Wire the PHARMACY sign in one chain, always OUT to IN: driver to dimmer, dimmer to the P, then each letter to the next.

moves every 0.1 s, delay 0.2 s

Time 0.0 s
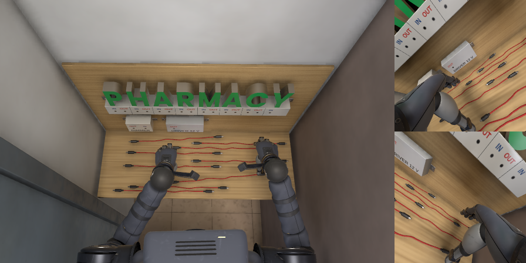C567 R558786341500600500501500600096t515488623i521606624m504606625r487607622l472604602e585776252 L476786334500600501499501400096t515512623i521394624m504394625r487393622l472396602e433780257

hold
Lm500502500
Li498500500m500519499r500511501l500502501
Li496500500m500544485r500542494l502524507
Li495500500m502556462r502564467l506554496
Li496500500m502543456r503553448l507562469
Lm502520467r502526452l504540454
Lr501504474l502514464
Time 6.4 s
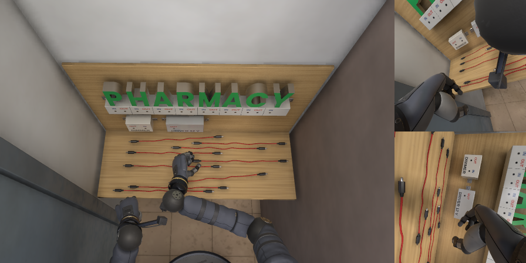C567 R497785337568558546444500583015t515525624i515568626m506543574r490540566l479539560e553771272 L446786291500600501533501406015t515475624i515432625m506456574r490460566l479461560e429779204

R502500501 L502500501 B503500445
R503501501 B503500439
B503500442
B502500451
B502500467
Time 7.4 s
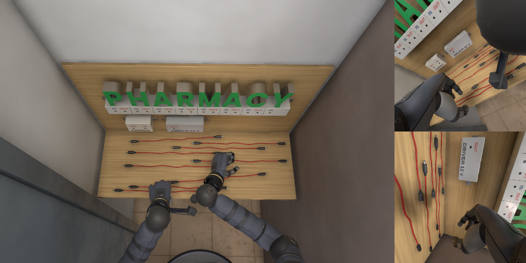C567 R536785336578558526469500595015t515525624i515568626m506543574r490540566l479539560e572771257 L473786305500600501506501400015t515475624i515432625m506456574r490460566l479461560e434779227

hold
R499499500 L499500499 B500500498
B500500499
B500500497
B500500495
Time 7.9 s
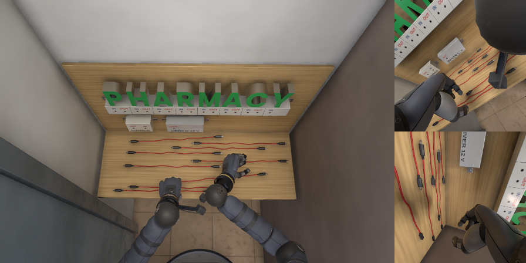C567 R544785334579558521475500597015t515525624i515568626m506543574r490540566l479539560e575771254 L480786307500600501500501400015t515475624i515432625m506456574r490460566l479461560e435779231

B501500493
B501500491
B500500490
B500500489
B501500487
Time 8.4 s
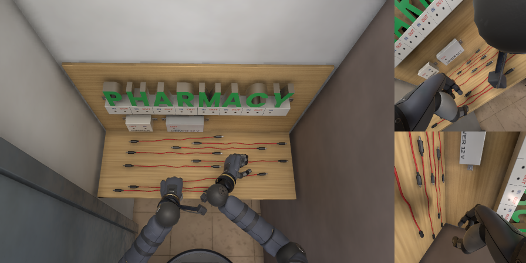C567 R547785333580558519477500597015t515525624i515568626m506543574r490540566l479539560e576771252 L483786308500600501497501400015t515475624i515432625m506456574r490460566l479461560e436779233

B501500486
B501500486
L500500501 B501500485
B501500484
B500500483
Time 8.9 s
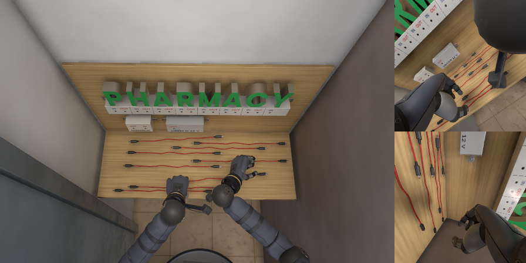C567 R554785331580558515482500598015t515525624i515568626m506543574r490540566l479539560e579771248 L488786309500600501492501400015t515475624i515432625m506456574r490460566l479461560e438779237

B500500483
B501500483
B501500483
B501500482
B501500482
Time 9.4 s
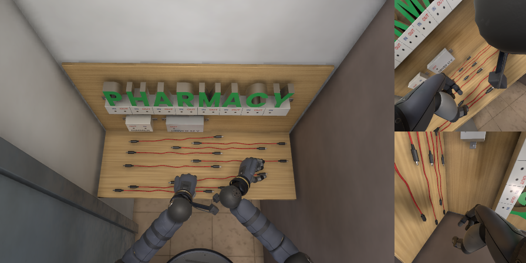C567 R562785328581558510488500599015t515525624i515568626m506543574r490540566l479539560e582771244 L495786310500600501486501401015t515475624i515432625m506456574r490460566l479461560e440779241

R500500499 B501500482
B501500483
B501500483
B501500484
B500500485
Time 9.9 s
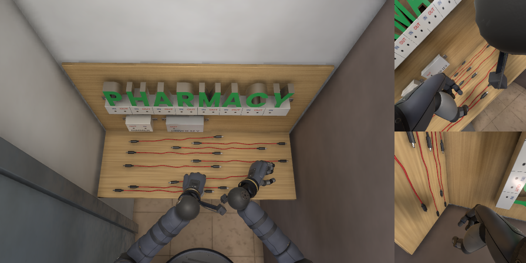C567 R571785324582558504495500600015t515525624i515568626m506543574r490540566l479539560e585771239 L503786311500600501479501402015t515475624i515432625m506456574r490460566l479461560e443779246

B500500486
B501500486
B501500487
B501500488
B500500490
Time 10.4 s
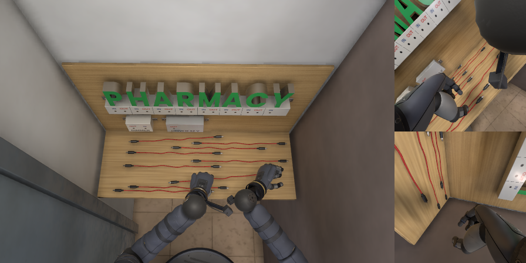C567 R577785320582558500500500600015t515525624i515568626m506543574r490540566l479539560e587771235 L509786311500600501474501403015t515475624i515432625m506456574r490460566l479461560e446779250

B500500491
B500500493
B501500494
B501500495
hold
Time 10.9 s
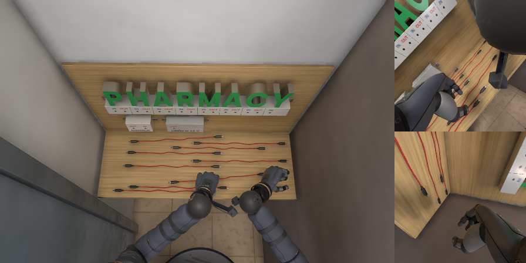C567 R582785318582558497504500600015t515525624i515568626m506543574r490540566l479539560e588771232 L513786311500600501471501404015t515475624i515432625m506456574r490460566l479461560e448779251

B500500499
hold
hold
hold
hold
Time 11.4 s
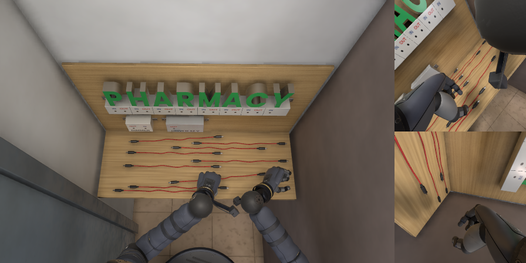C567 R583785318582558496505500600015t515525624i515568626m506543574r490540566l479539560e588771232 L514786312500600501470501405015t515475624i515432625m506456574r490460566l479461560e448779252

hold
hold
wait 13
B500500505
B500500519
R499500500 L499500500 B500500538
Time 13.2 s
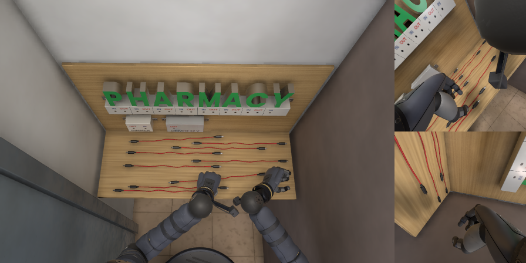C567 R582785318582558496505500600015t515525624i515568626m506543574r490540566l479539560e588771232 L514786312500600501470501405015t515475624i515432625m506456574r490460566l479461560e448779252

B500500554
R497499501 B500500562
L498500500 B500500563
B500500557
B500500546
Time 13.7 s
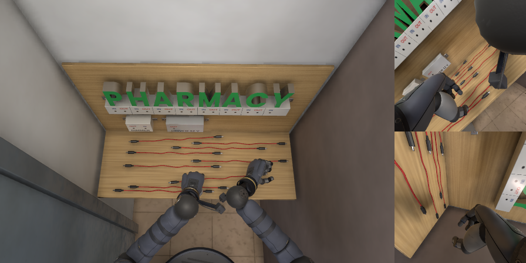C567 R561785330581558510487500599015t515525624i515568626m506543574r490540566l479539560e580771248 L494786312500600501487501401015t515475624i515432625m506456574r490460566l479461560e439779240

B500500530
L502500500
R502501500
hold
hold
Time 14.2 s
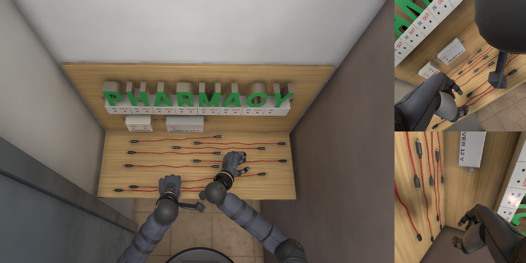C567 R545785336579557520475500597015t515525624i515568626m506543574r490540566l479539560e575771255 L481786310500600501499501400015t515475624i515432625m506456574r490460566l479461560e436779233

hold
hold
R500499500 L500499500
R500495500e500495500 L500495500e500495500
R500488500e500488500 L500488500e500488500
